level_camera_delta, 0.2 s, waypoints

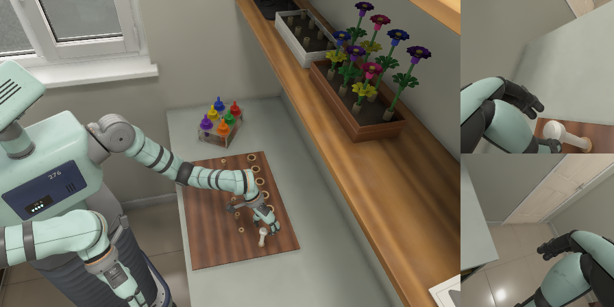R -210 733 240, 0 100 0, 66 0 -75, 81, tips 13 -10 103, 18 89 104, 3 90 105. L 120 955 531, 0 100 0, -85 0 52, 39, tips 13 -14 104, 18 -65 105, 3 -65 105. Base. Camera 1096, 1 74 67, 100 -1 0

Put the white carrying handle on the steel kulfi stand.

R500500501 L499517501500500500499t500500500 B500500500
